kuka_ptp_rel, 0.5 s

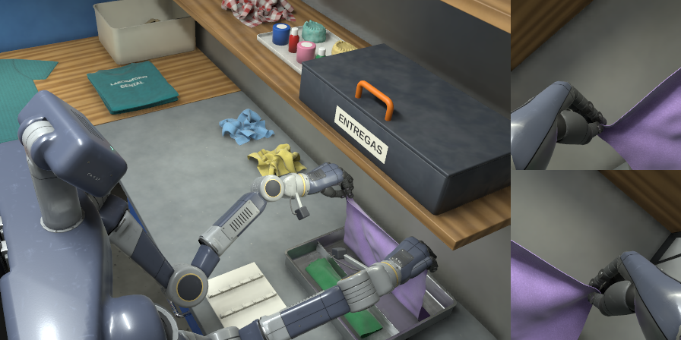R joints -22 46 32 74 14 -38 -35, 750 -126 216, 70 14 -70, 69 14 71, 0, tips 14 43 123, 22 52 126, 2 47 126, -12 47 122, -28 48 109. L joints -37 50 53 79 3 -36 -41, 735 136 215, 71 -6 -70, -70 5 -71, 0, tips 13 -44 124, 22 -47 125, 5 -50 127, -13 -46 122, -28 -49 109. Torso joints 549. Base. Camera 6 -708 1126, 37 70 -62, 90 -44 4

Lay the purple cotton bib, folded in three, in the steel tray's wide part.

R: PTP_REL {A1 -0.80, A2 -4.48, A3 -0.02, A4 2.63, A5 2.37, A6 1.44, A7 -0.50}
L: PTP_REL {A1 -1.98, A2 -4.56, A3 0.55, A4 2.46, A5 2.56, A6 1.46, A7 0.37}
L: GRIP(0.2)
